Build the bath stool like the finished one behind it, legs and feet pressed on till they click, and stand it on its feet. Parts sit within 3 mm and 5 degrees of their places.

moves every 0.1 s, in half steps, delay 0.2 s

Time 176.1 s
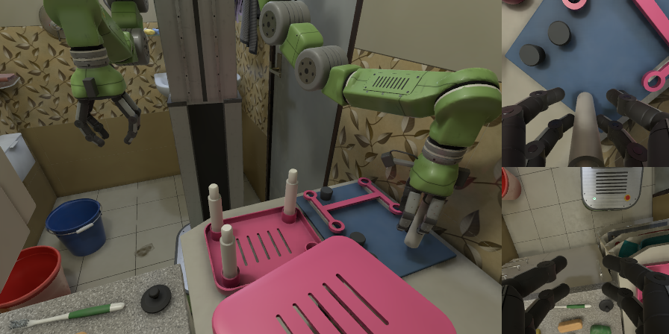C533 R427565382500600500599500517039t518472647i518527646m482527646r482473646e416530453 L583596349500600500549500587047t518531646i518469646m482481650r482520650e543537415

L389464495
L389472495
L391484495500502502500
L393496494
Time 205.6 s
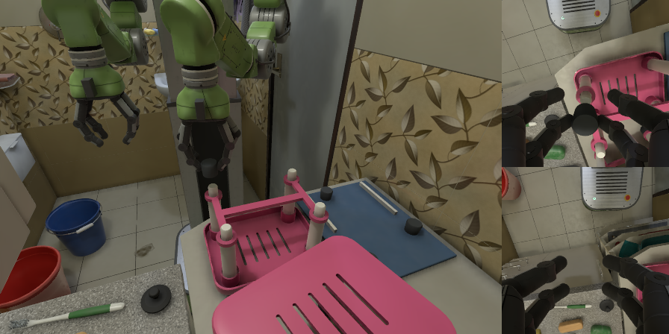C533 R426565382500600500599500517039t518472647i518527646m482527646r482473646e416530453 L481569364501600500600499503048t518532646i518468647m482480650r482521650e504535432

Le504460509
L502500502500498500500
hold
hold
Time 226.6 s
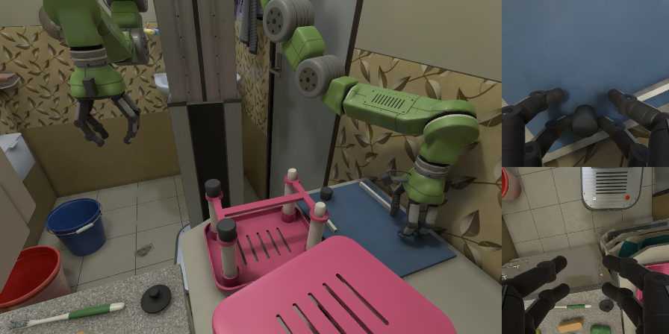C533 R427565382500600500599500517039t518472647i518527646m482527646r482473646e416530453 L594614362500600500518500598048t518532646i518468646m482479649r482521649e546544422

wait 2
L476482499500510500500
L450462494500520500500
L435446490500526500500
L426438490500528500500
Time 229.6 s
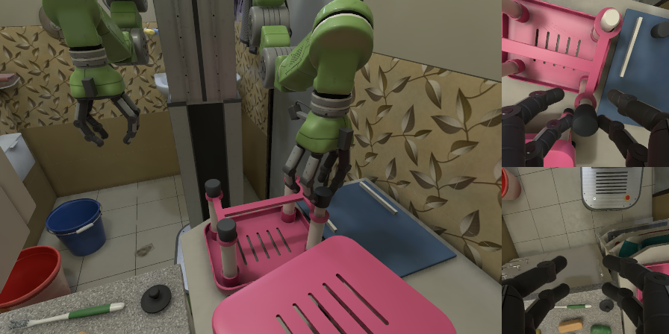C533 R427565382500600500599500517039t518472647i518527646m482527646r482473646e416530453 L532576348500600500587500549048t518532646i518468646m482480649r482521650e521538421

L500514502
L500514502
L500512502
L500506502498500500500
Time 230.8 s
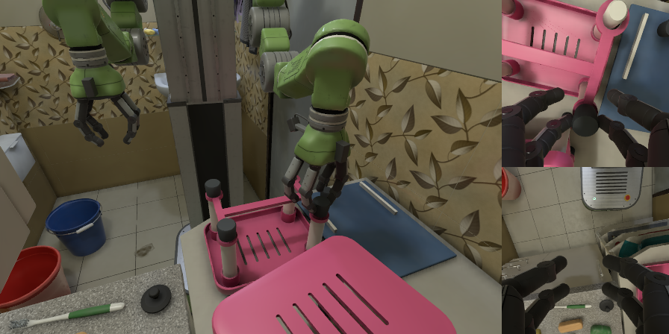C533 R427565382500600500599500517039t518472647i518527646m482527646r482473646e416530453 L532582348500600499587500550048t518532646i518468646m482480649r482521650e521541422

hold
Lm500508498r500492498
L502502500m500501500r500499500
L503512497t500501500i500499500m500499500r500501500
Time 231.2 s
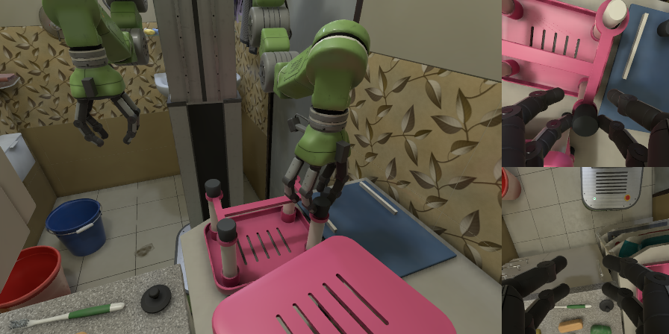C533 R427565382500600500599500517039t518472647i518527646m482527646r482473646e416530453 L532582348500600499587500550048t518532646i518468646m482480649r482521650e521541422

L506524493t500502500i500498500m500499500r500502500
L506542489t500503500i500497500m500498499r500502499
L508554490t500504500i500496500m500498499r500503499
L506564493t500506500i500493500m500492498r500507498
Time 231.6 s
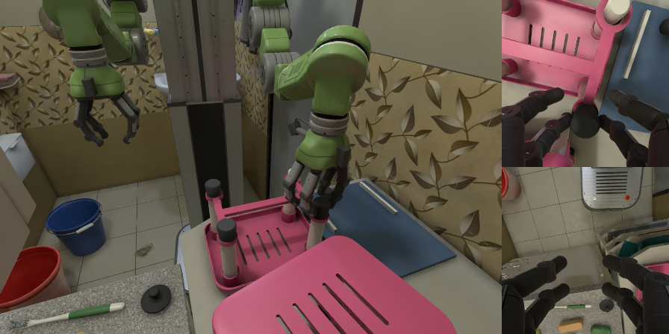C533 R427565382500600500599500517039t518472647i518527646m482527646r482473646e416530453 L533585347500600500587500550049t518533646i518467646m482478650r482523650e521541421

L503564497t500504500i500496500m500490498r500510498
L500556500t500501500i500499500m500489498r500510498
L499546504t500498500i500502500m500494498r500506498
L499536504t500496500i500503500m500498499r500502499
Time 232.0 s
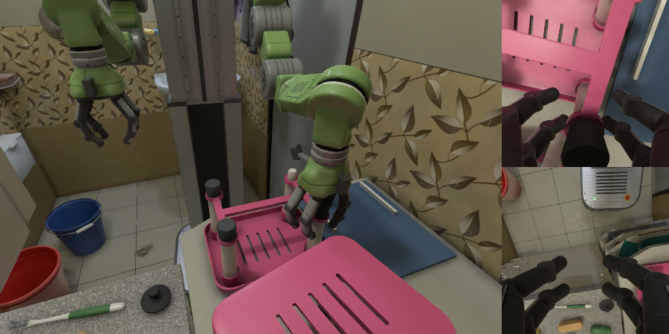C533 R427565382500600500599500517039t518472647i518527646m482527646r482473646e416530453 L534597345500600500587500550061t518538646i518462646m482471648r482529648e522545421

L500528502t500496500i500504500
L500522502
L499528504
L499532504
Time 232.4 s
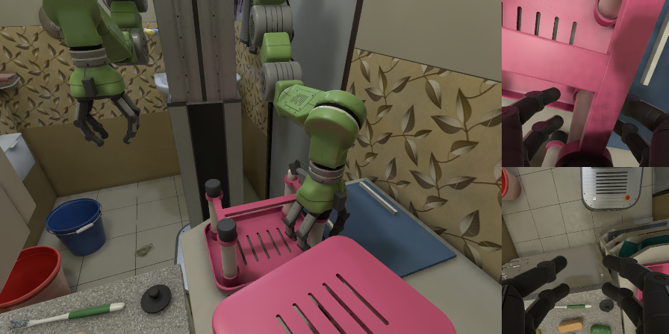C533 R427565382500600500599500517039t518472647i518527646m482527646r482473646e416530453 L534605345500600499587501550055t518535646i518464646m482466646r482535646e521547421

L501534506
L501534506
hold
hold
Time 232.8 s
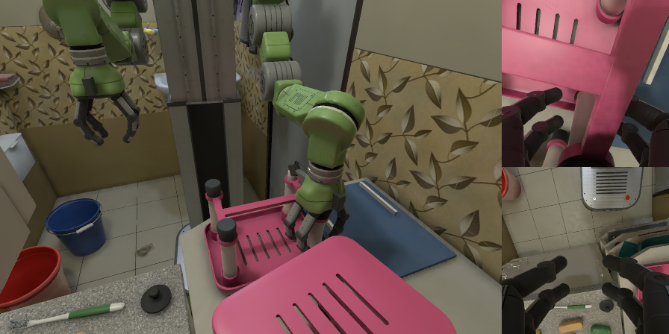C533 R426564383500600499599500517039t518472647i518527646m482527646r482473646e416530453 L534605344500600497587502550052t518534646i518466646m482466646r482535646e522547421

L500490508
L500444508
L502402500
L500384502
L497386505502502500500
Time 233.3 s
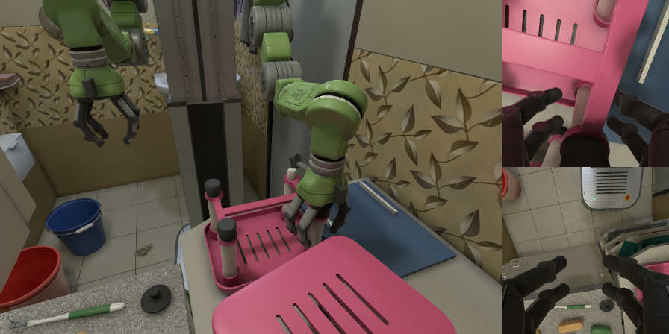C533 R427565381500600500599500517039t518472647i518527646m482527646r482473646e416530453 L534598345500600499587501550052t518534646i518466646m482466646r482535646e521546422

L497396505502506500500
L498420510502514500500
L504444519500520500500
L514474540500528500500
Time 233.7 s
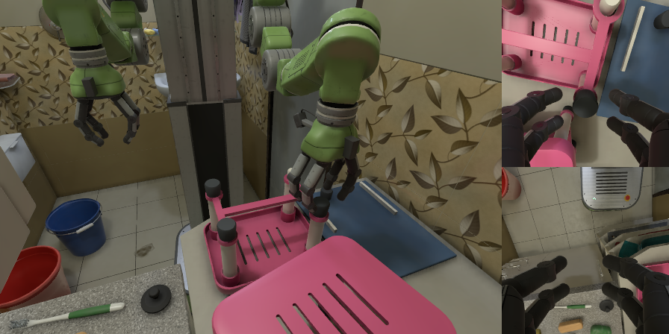C533 R427565382500600500599500517039t518472647i518527646m482527646r482473646e416530453 L534576346500600499588501547052t518534646i518466646m482466646r482535646e522539418

L524500562502532500500
L532522580502536498500
L536536589500538498500
L539548594500538500500
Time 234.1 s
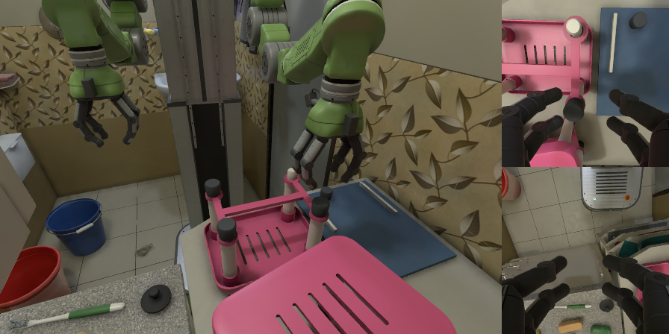C533 R427565381500600500599500517039t518472647i518527646m482527646r482473646e416530453 L538573355500600499596501528052t518534646i518466646m482466646r482535646e522535425

L540556592502538500500
L539560588502540500500
L539562586502540498500
L539564586500536498500
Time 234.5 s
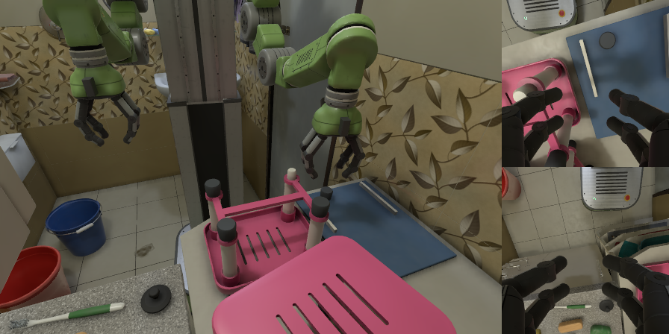C533 R427565382500600500599500517039t518472647i518527646m482527646r482473646e416530453 L546583374499600499600501500052t518534646i518466646m482466646r482535646e521542442

L535562583500532500500
L531554574500526500500
L524544558500520498500
L513526533500512498500
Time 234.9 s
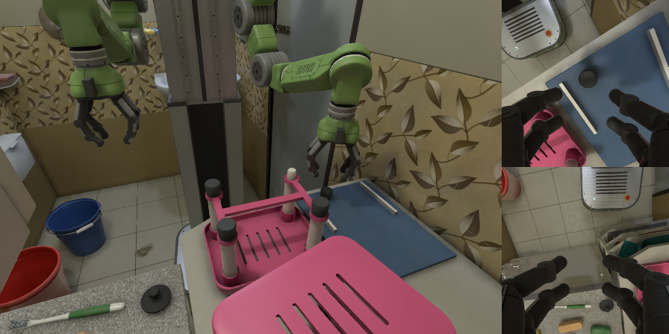C533 R427565382500600500599500517039t518472647i518527646m482527646r482473646e416530453 L554596392499600499597501474052t518534646i518466646m482466646r482535646e517547457

hold
hold
L500498500
L500502500t500498500i500502500m500502500r500497500
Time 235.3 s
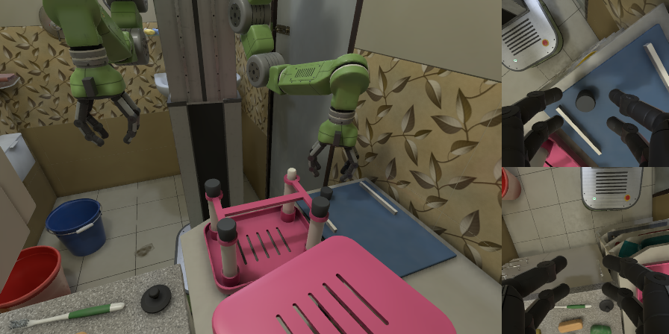C533 R427565382500600500599500517039t518472647i518527646m482527646r482473646e416530453 L556601398500600499594500467052t518534646i518466646m482466646r482535646e514548462

L500520500t500495499i500508499m500508499r500492499
L500538500t500498500i500502500m500502500r500498500
L500540502t500494499i500508499m500508499r500492499
L500534502t500501501i500498501m500498501r500502501
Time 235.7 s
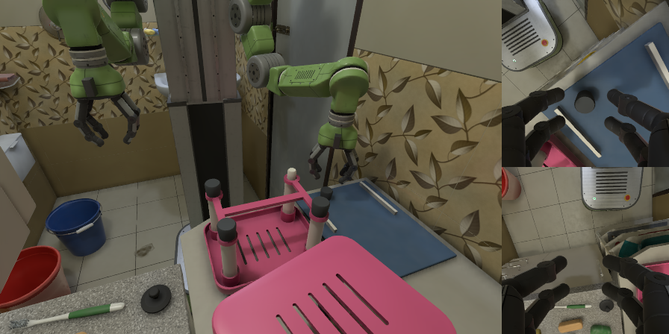C533 R427565382500600500599500517039t518472647i518527646m482527646r482473646e416530453 L556604397500600500594500467045t518531646i518470646m482470646r482530646e514549461

L500530500500500498500i500497501
L500530502
L500526502500500500500m500498500r500502500
L500518502
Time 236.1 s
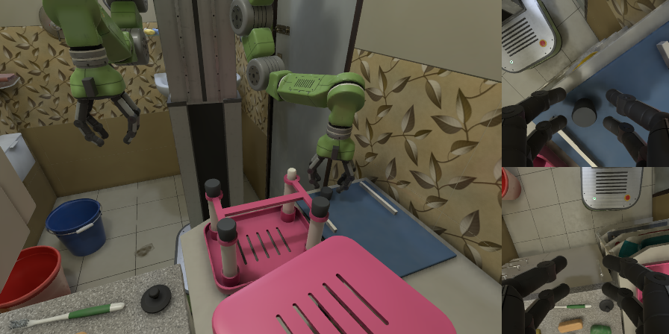C533 R427565382500600500599500517039t518472647i518527646m482527646r482473646e416530453 L556611397500600500594500467046t518531647i518469647m482469647r482531647e514551462

hold
hold
hold
Lm500514501r500486501
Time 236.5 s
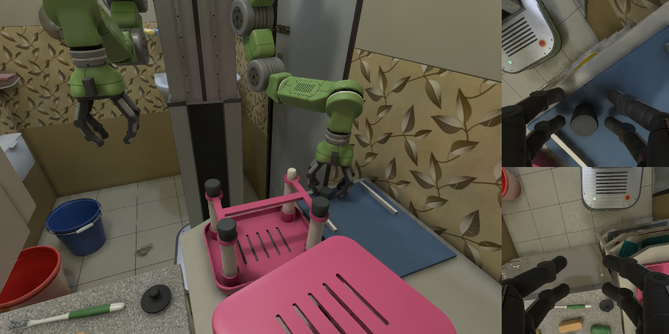C533 R427565382500600500599500517039t518472647i518527646m482527646r482473646e416530453 L556614397500600500594500467047t518531647i518468647m482468647r482532647e514552462

L500500502m500513501
Lm500514500r500486500
Lm500513499r500487499
Lm500517498r500483497
Lm500517497r500483496
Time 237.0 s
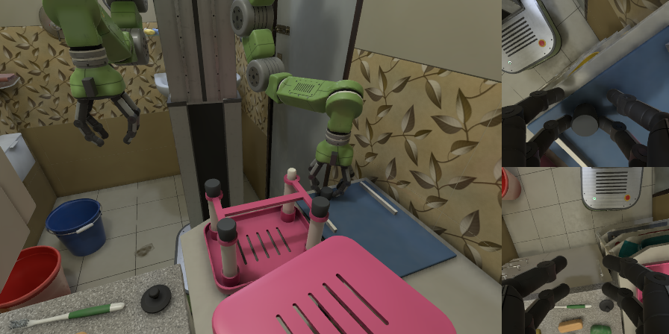C533 R427565382500600500599500517039t518472647i518527646m482527646r482473646e416530453 L556614397500600500594500467047t518531647i518468647m482478648r482521648e514552462

hold
hold
Lm500516495
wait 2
L490476492500496500500
L481448484500490500500
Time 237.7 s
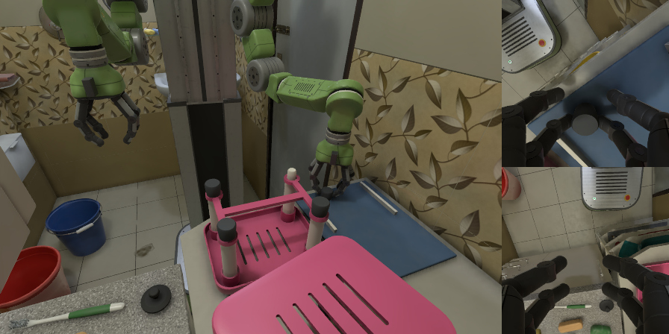C533 R427565382500600500599500517039t518472647i518527646m482527646r482473646e416530453 L556614397500600500594500467047t518531647i518468647m482480650r482521650e514552462

L472426476500486500500
L467420473500484500500
L463416470500482500500
L460414469500482500500
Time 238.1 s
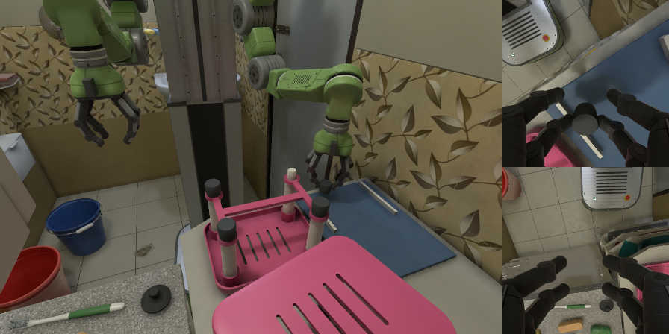C533 R427565382500600500599500517039t518472647i518527646m482527646r482473646e416530453 L552603393500600500597500474047t518531647i518468647m482480650r482521650e515550461

L456414468500482500500
L451418469502482502500
L449426471502482502500
L447434470500484502500
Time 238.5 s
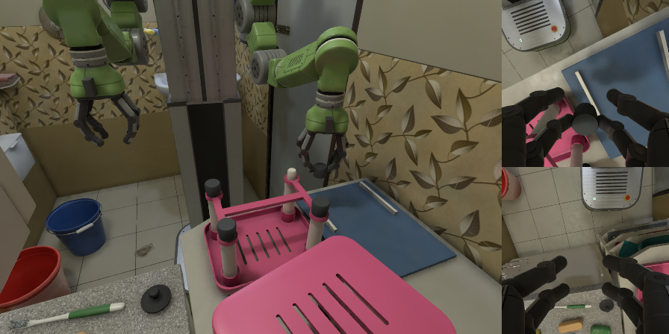C533 R427565382500600500599500517039t518472647i518527646m482527646r482473646e416530453 L544585387501600500599499487047t518531647i518468647m482480650r482521650e516545457

L446446474500486500500
L447456481500486500500
L450470485500488502500
L458482487500492502500
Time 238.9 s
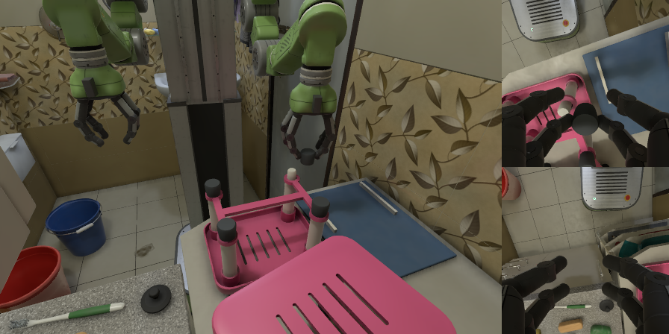C533 R427565382500600500599500517039t518472647i518527646m482527646r482473646e416530453 L532572380501600500600499499047t518531647i518468647m482480650r482521650e517538451

L475492493
hold
hold
hold
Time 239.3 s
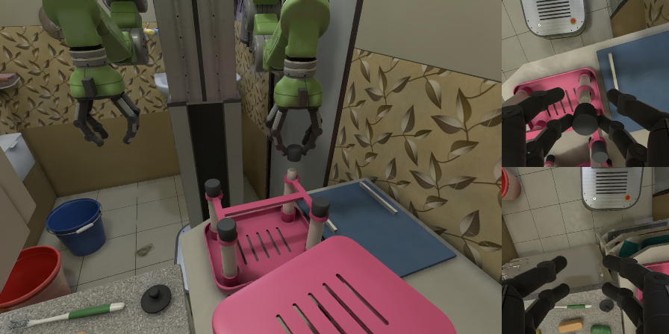C533 R427565382500600500599500517039t518472647i518527646m482527646r482473646e416530453 L525569378500600500600500504047t518531647i518468647m482480650r482521650e516534449

hold
L499520504
L499540504e498522510
L499540504e500516510
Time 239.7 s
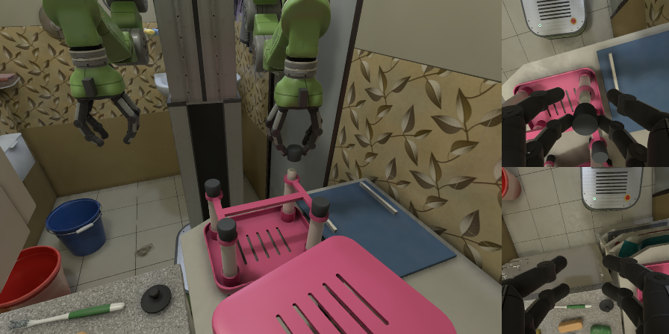C533 R427565382500600500599500517039t518472647i518527646m482527646r482473646e416530453 L525569378500600500600500504047t518531647i518468647m482480650r482521650e516534449

L500528502e498510508
L500518502
L500514502
L500514502
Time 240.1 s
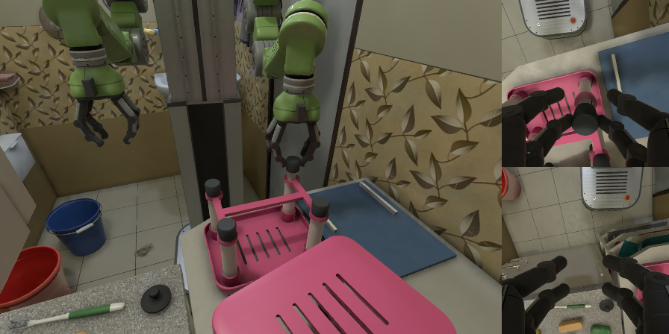C533 R427565382500600500599500517039t518472647i518527646m482527646r482473646e416530453 L525577378500600500600500503047t518531647i518468647m482480650r482521650e516538451

L500514502
L500514502
L502512502
L500508502
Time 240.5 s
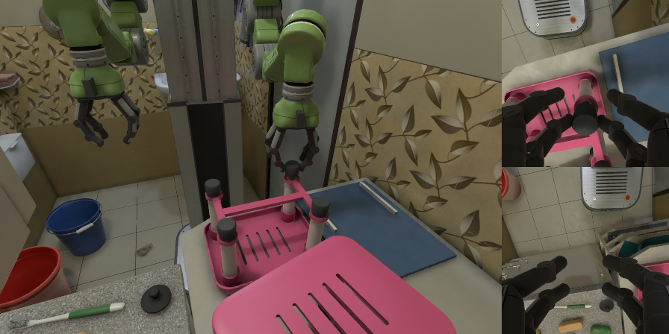C533 R427565382500600500599500517039t518472647i518527646m482527646r482473646e416530453 L525580378500600500600500503047t518531647i518468647m482480650r482521650e516540451

hold
hold
hold
L500502500m500508498r500492498
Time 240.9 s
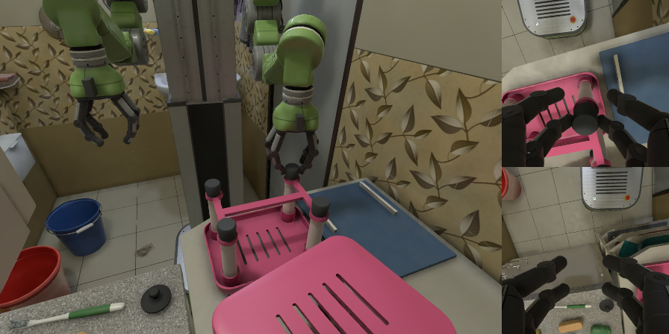C533 R427565382500600500599500517039t518472647i518527646m482527646r482473646e416530453 L525582378500600500600500504047t518531647i518468647m482480650r482521650e516541451

L500504500m500501500r500499500
L501512496t500501500i500499500m500499500r500501500
L502524492t500502500i500498500m500498500r500501500
L501542488t500503500i500497500m500498500r500502500
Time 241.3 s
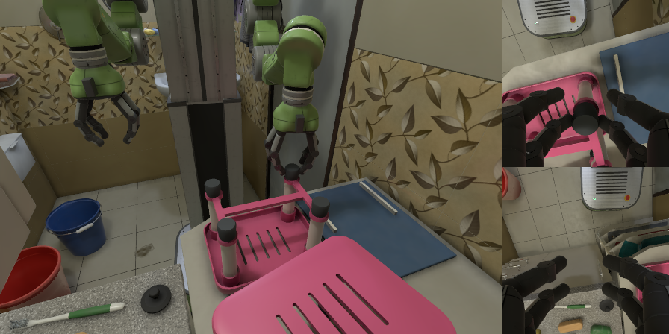C533 R427565382500600500599500517039t518472647i518527646m482527646r482473646e416530453 L525582378500600500600500503047t518531647i518468647m482479650r482522650e516542451

L501554488t500504500i500496500m500497499r500503499
L500564492t500507500i500492500m500491498r500509498
L500564498t500505500i500495500m500489497r500511497
L500556502t500501500i500498500m500490498r500510498
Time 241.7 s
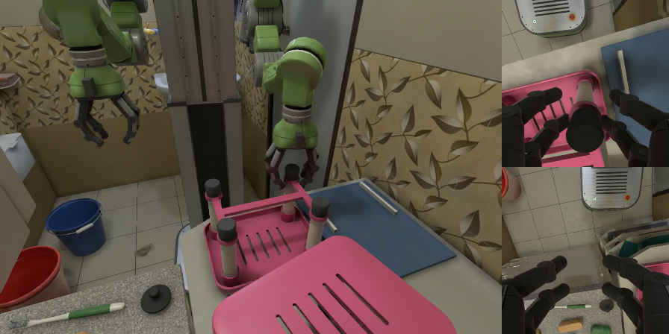C533 R427565382500600500599500517039t518472647i518527646m482527646r482473646e416530453 L525592375500600501600500504055t518535647i518465647m482476650r482524649e516546450

L499546504t500497500i500502500r500505499
L500536502t500496500i500504500m500498499e499504506
L500530502t500496500i500505500
L500524502
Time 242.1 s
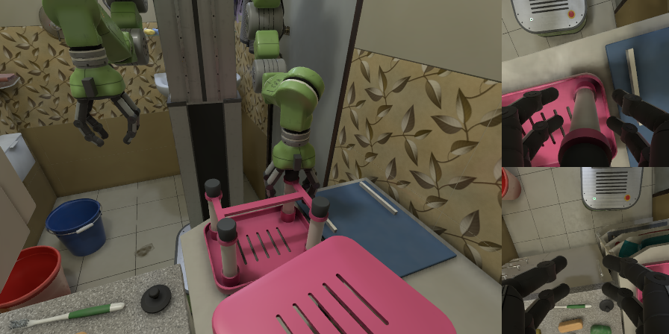C533 R427565382500600500599500517039t518472647i518527646m482527646r482473646e416530453 L525604375500600501600500504059t518537647i518462647m482465647r482535647e516550451

L499528504i500502500r500499500
L501532506
L501536506m500501500
hold
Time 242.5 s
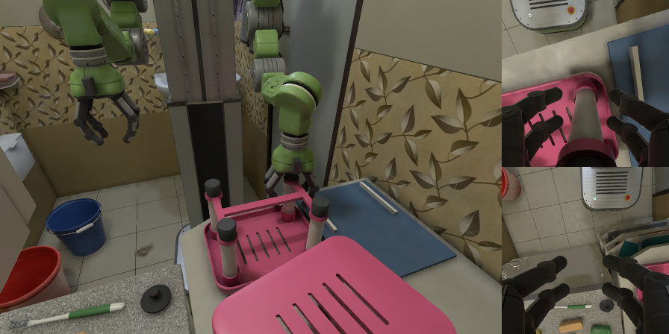C533 R426564382500600499599500517039t518472647i518527646m482527646r482473646e416530453 L525605375500600498600500504052t518534647i518466647m482465647r482534647e516550451

hold
L501496506t500502500i500499500m500499500r500502500
L501456506
L502416498
L500394500m500499500
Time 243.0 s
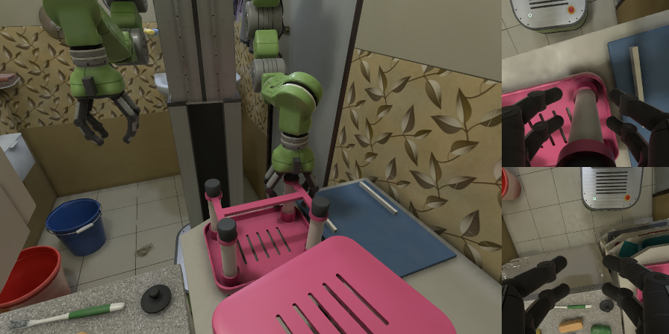C533 R426565382500600499599500517039t518472647i518527646m482527646r482473646e416530453 L525605375500600499600500504053t518534647i518466647m482466647r482534647e516550451

L499392506500498500500
L498400508496494499500
Re500502500 L498418508488488499500e499464516
L498440508476484497500e496490536
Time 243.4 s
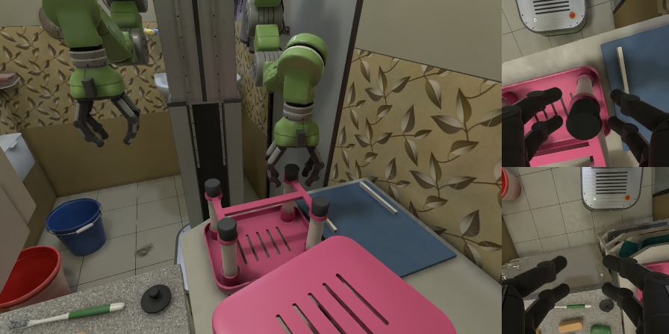C533 R427565381500600500599500517039t518472647i518527646m482527646r482473646e416530453 L525586375500600500600500504055t518536647i518465647m482465647r482536647e516544449

L497462514462478494500
L495484522453474492500
L491502525445474488500
L488518526444474486500
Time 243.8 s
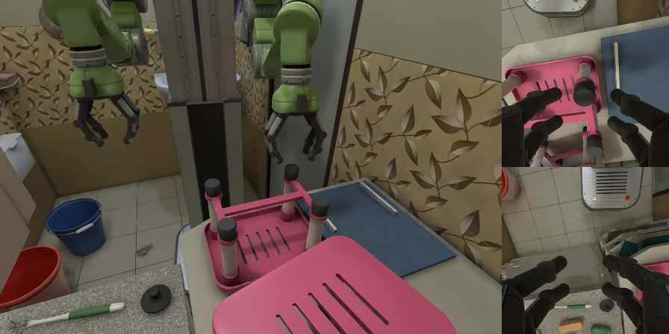C533 R427565382500600500599500517039t518472647i518527646m482527646r482473646e416530453 L525573376504598483599499515055t518536647i518465647m482465647r482536647e515542457

L486530528442472484500
L484538525443472480500
L483550521442472475500
L480558516442474473500
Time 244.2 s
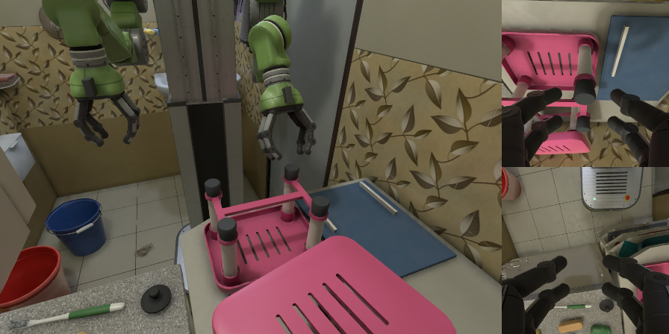C533 R427565382500600500599500517039t518472647i518527646m482527646r482473646e416530453 L523576380520584449594499535055t518536647i518465647m482465647r482536647e516551484

L479562512445476472500
L478560508445478468500
L479558504446476466500
L477554501448476464500
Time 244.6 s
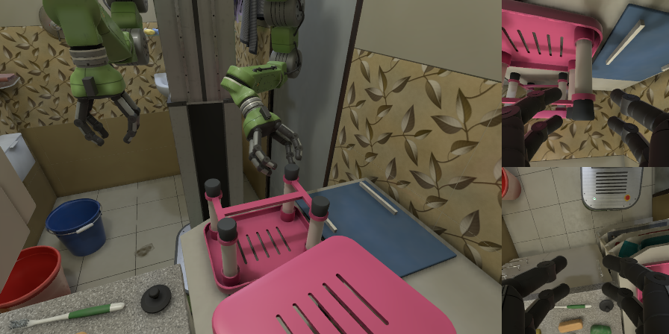C533 R427564382500600500599500517039t518472647i518527646m482527646r482473646e416530453 L520586384546552428585499553055t518536647i518465647m482465647r482536647e536550492

L480544500456480468500
L484534501467484473500
L491520502481490484500
L498506502
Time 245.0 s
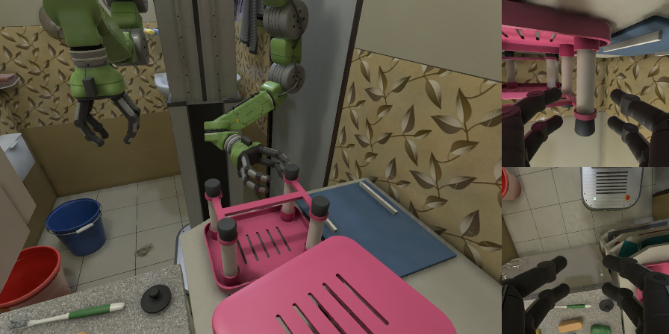C533 R427565382500600500599500517039t518472647i518527646m482527646r482473646e416530453 L517597384565511425575500566055t518536647i518465647m482465647r482536647e531558474

hold
hold
hold
hold
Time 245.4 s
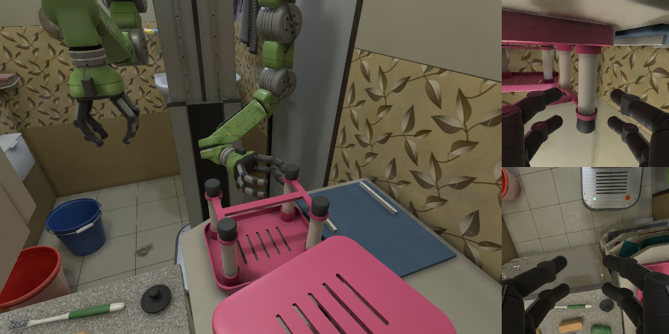C533 R426565382500600500599500517039t518472647i518527646m482527646r482473646e416530453 L516599384569499428572500569055t518536647i518465647m482465647r482536647e525560469

L510500492
L520500482500498500500
L528500475
L528500473
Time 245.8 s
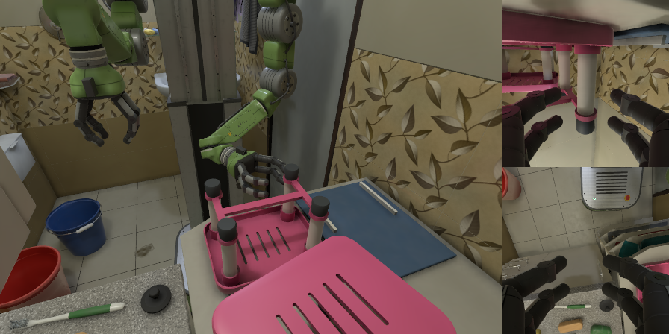C533 R427565382500600500599500517039t518472647i518527646m482527646r482473646e416530453 L516599383569500428572500569055t518536647i518465647m482465647r482536647e525560470

L525500477
L520500482
L513500486
L508500490
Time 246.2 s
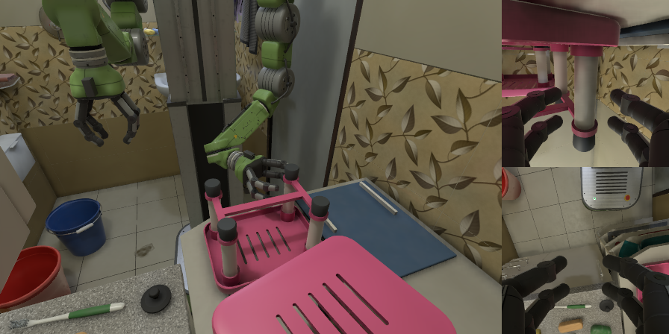C533 R427565382500600500599500517039t518472647i518527646m482527646r482473646e416530453 L522599378570500428572500570055t518536647i518465647m482465647r482536647e524560471

L505498495
hold
hold
L500500502
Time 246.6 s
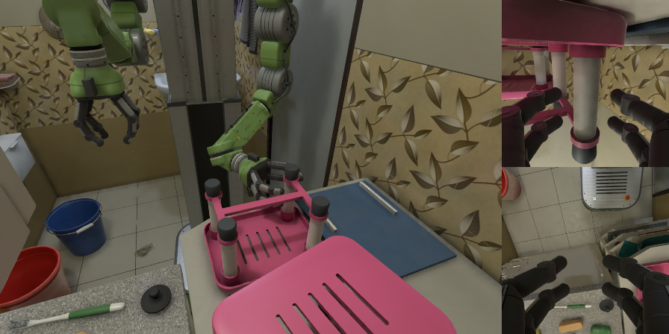C533 R427565382500600500599500517039t518472647i518527646m482527646r482473646e416530453 L524599375570500428572500570055t518536647i518465647m482465647r482536647e523560471

Lt500497500i500503500m500503500r500497500
Lt500491500i500509500m500508500r500491500
Lt500488500i500512500m500512500r500487500
Lt500487500i500513500m500512500r500487500
Lt500488500i500512500m500512500r500487500
